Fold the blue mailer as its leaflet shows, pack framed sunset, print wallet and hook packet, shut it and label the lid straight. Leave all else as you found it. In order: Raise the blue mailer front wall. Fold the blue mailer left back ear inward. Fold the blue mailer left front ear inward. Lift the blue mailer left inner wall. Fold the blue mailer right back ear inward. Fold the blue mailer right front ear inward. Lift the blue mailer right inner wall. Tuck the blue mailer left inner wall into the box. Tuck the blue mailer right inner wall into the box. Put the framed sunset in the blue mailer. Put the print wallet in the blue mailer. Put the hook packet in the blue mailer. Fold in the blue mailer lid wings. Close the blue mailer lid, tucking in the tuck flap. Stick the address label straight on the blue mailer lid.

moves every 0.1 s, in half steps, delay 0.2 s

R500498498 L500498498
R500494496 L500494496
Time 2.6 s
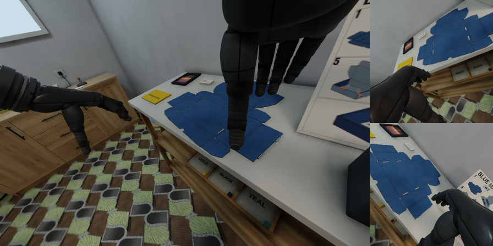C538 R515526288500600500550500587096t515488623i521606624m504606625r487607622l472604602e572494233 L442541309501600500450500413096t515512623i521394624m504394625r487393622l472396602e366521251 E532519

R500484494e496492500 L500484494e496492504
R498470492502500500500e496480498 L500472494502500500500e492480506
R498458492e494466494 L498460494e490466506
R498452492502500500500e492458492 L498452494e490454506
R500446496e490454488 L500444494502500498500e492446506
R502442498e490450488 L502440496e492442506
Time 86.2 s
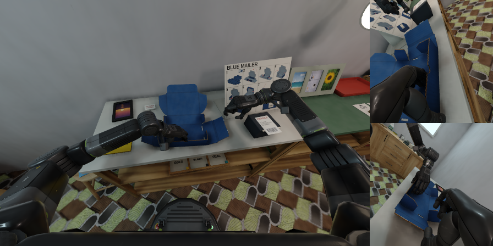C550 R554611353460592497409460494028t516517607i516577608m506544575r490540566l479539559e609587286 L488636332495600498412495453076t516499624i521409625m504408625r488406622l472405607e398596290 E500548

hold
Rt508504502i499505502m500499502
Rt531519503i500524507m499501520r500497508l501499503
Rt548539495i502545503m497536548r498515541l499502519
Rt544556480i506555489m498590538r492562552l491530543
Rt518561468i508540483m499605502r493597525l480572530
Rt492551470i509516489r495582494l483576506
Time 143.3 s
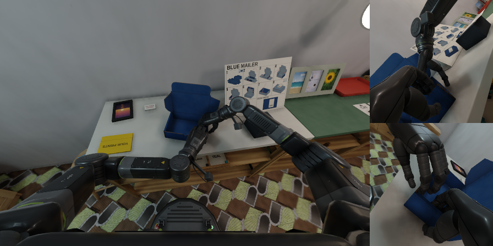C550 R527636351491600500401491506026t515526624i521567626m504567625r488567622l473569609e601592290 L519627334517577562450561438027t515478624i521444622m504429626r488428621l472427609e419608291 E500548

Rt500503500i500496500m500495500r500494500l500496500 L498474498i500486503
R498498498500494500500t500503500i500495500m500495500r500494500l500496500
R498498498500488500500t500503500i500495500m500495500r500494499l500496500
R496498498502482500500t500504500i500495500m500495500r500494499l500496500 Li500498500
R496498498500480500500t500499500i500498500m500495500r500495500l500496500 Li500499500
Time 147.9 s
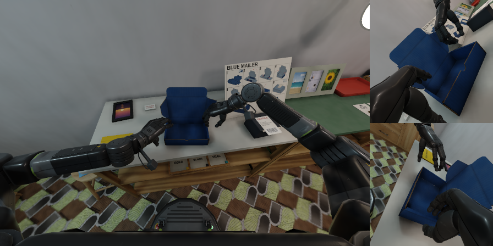C550 R532616346495600499402495519027t515526624i521568625m504568625r487569622l472571609e609582288 L472619335516588544444545430096t515511623i521397625m504394626r488394622l472397603e375578274 E500548

R523490481498542496500 L382500505486504505500
R521492483498542496500 L386500507486504505500
R519492485498538498500 L398500507486504505500
R517494487498532498500 L410498506488504503500
R515494487498530498500 L420498504488504503500
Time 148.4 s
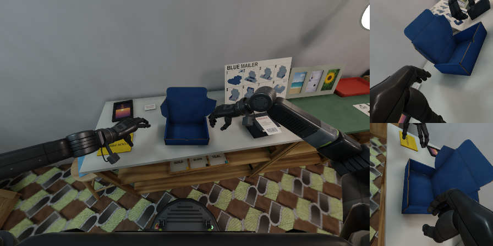C550 R538614342498600498415499552027t515526624i521568625m504568625r487569622l472571609e617580281 L443620335515594532440534427096t515512623i521394624m504393626r488393622l472396602e363561255 E500548

R515494487496530498500 L420500504488502503500
R515494487498530498500 L420500504488504503500
R517494487498532496500 L412500504488504503500
R519494485498536496500 L404498504488504503500
R521492483496540496500 L392498505486504503500
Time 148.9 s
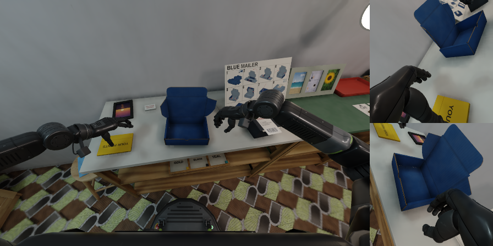C550 R542613339499600497432501573027t515526624i521568625m504568625r487569622l472571609e621578276 L422620335514597522438526426096t515512623i521394624m504393626r488393622l472396602e361555245 E500548

R523492483496540496500 L388498505486506503500
R523492483496542496500 L386498507486506505500
R523492483498542496500 L386500507486504505500
R519492485498536496500 L386500507484504505500
R512494491498522498500 L386500507484504505500
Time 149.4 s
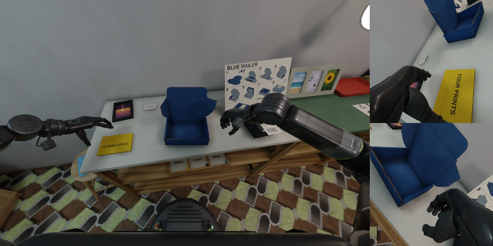C550 R547611336501600495459505591027t515526624i521568625m504568625r487569622l472571609e623577274 L396620335513599511435517426096t515512623i521394624m504393626r488393622l472396602e361553241 E500548

L386500507484504505500
Re500500502 L384500507486504505500e508504548
L402500505488504503500
L442496505492502502500
L482500499496500502500
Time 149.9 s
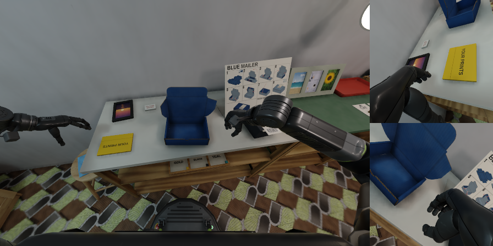C550 R550610334501600493475507597027t515526624i521568625m504568625r487569622l472571609e623577274 L368621335510599498432506427096t515512623i521394624m504393626r488393622l472396602e362555248 E500548

hold
hold
L502496500
R502500500
hold
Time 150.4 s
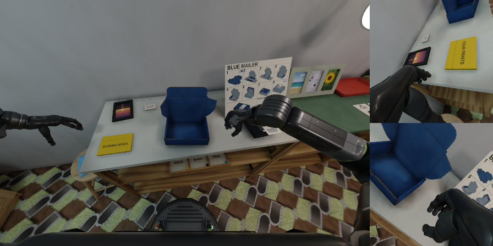C550 R550610334501600493475507597027t515526624i521568625m504568625r487569622l472571609e623577274 L360621335510599495432503427096t515512623i521394624m504393626r488393622l472396602e363555252 E500548

R504502502 L502498500
hold
R504500500
hold
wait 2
B500502494
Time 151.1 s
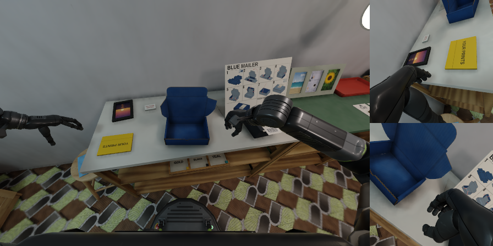C550 R550611334501600493475507597027t515526624i521568625m504568625r487569622l472571609e623577274 L360621335510599495432503427096t515512623i521394624m504393626r488393622l472396602e363555252 E500548

B499507482
B499514467
B498521453
B499526441
B498529431
B499531426
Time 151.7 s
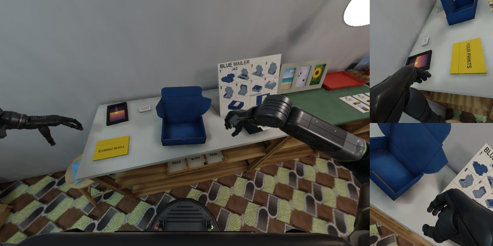C550 R550611334501600493475507597027t515526624i521568625m504568625r487569622l472571609e622577274 L360620335509599495432503427096t515512623i521394624m504393626r488393622l472396602e362555252 E500548

B499533424
B499532425
B499530428
B499527436
B499522448
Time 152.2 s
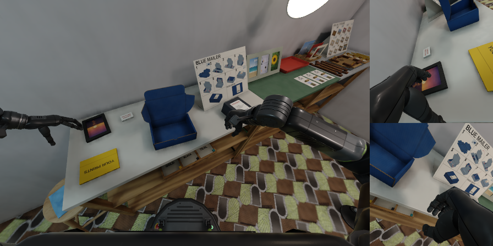C550 R550610334501600493475507597027t515526624i521568625m504568625r487569622l472571609e623577274 L360621335510599495432503427096t515512623i521394624m504393626r488393622l472396602e363555253 E500548

B498517460
B499510475
B500504490
hold
hold
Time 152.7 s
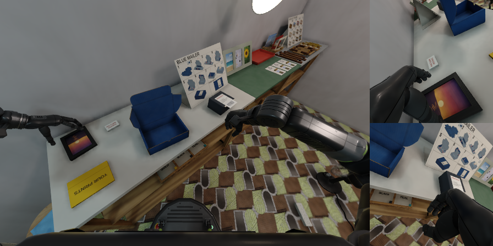C550 R551610334501600493475507597027t515526624i521568625m504568625r487569622l472571609e624576273 L361621335510599495432503427096t515512623i521394624m504393626r488393622l472396602e363555252 E500548

hold
hold
hold
hold
hold
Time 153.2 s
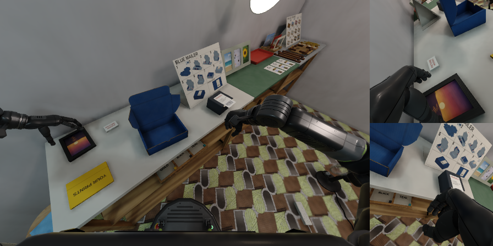C550 R550610334501600493475507597027t515526624i521568625m504568625r487569622l472571609e623577274 L360621335509599495432503427096t515512623i521394624m504393626r488393622l472396602e362555252 E500548

hold
Lt501502499i500498499m500500499
Lt501508497i500491496m500495497r500498499
Lt498515492i500483490m500486492r500492495l500495497
Lt499519488i500479486m500484489r500485490l499489492
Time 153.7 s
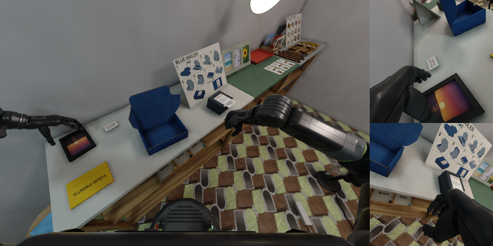C550 R550610334501600493475507597027t515526624i521568625m504568625r487569622l472571609e623577274 L360621335509599495432503427096t515512623i521394624m504394625r488393622l472396602e363555252 E500548

Lt499516488i500487489m500485489r500483488l498482484
Lt500510491i500491490m500491492l498487487
Lt501504495m500493494r500492493
Lr500494495l499496495
Lt501499500i500501500m500499500r500498499l500497497
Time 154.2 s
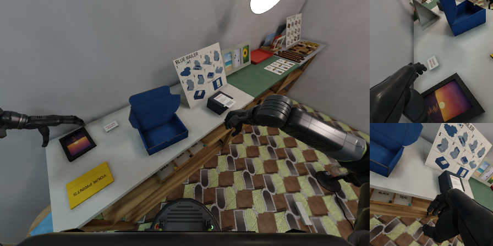C550 R550610334501600493475507597027t515526624i521568625m504568625r487569622l472571609e623577274 L360621335510599495432503427096t514535609i521374610m504374612r487375609l470379589e363555252 E500548

L502516500t500495504i500505504m500505504r500504504l501501502
L500544502t500496505
L500570502t500496504i500503504m500505504r500504503l501504505
L500578502t500498502i500501501m501500500
L500568502t500498501i500502501m500501501
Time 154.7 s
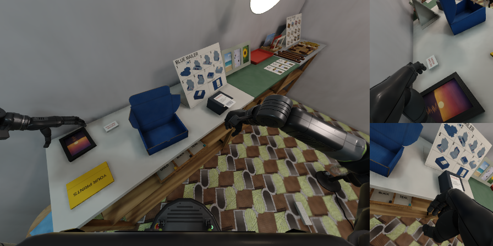C550 R550610334501600493475507597027t515526624i521568625m504568625r487569622l472571609e623577274 L360624335509599495432503427096t515532610i521375610m504375612r487374609l470378587e363555254 E500548

L502548500t499500500i500502501
L502524500t500499500i500502501
Lt500494503i500505503m500502501
Lt500499500i500499500m501500500
L500498498t500496503i500501501m500501501r500503502l501503503
